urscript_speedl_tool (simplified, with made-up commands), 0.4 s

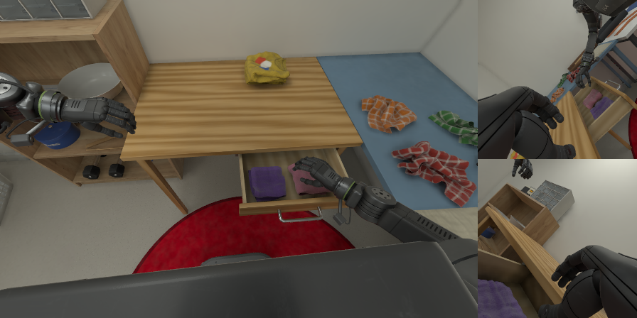R 194 519 276, -45 77 45, -54 -64 55, 33, tips 13 16 105, 17 62 105, 3 62 105, -10 62 102, -23 64 92. L -283 349 303, 42 90 13, -90 43 -4, 31, tips 13 -18 104, 18 -61 105, 3 -61 105, -11 -61 102, -23 -63 91. Base. Head -6 57. Camera 1332, 0 84 54, 100 0 0

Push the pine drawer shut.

right: speedl(in_tool([0.023, -0.024, -0.022, -0.14, -0.30, 0.34]), a=5)
right: rq_move(150)
right: set_thumb([0.000, 0.000, 0.000])
right: set_index([0.000, 0.000, 0.000])
right: set_middle([0.000, 0.000, 0.000])
right: set_ring([0.000, 0.000, 0.000])
right: set_little([0.000, 0.000, 0.000])
left: speedl(in_tool([0.000, 0.000, 0.000, 0.00, 0.00, 0.00]), a=5)
left: rq_move(159)
left: set_thumb([0.000, 0.000, 0.000])
left: set_index([0.000, 0.000, 0.000])
left: set_middle([0.000, 0.000, 0.000])
left: set_ring([0.000, 0.000, 0.000])
left: set_little([0.000, 0.000, 0.000])
set_base([0.000, 0.000, 0.000])
set_head([0.00, 0.00])
